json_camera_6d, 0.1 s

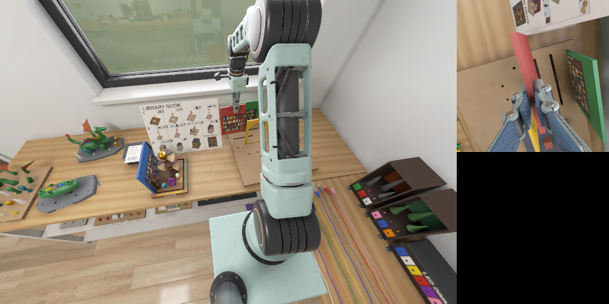R 36 -225 781, 0 57 82, -24 -80 56, 7. Base. Head -10 55. Camera 1570, 0 -57 -82
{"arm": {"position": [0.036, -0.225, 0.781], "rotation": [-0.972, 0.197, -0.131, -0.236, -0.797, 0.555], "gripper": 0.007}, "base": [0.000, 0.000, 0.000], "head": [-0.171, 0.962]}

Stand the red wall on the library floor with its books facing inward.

{"arm": {"position": [-0.021, -0.211, 0.760], "rotation": [-0.974, 0.188, -0.128, -0.228, -0.794, 0.563], "gripper": 0.000}, "base": [0.000, 0.000, 0.000], "head": [-0.171, 0.961]}
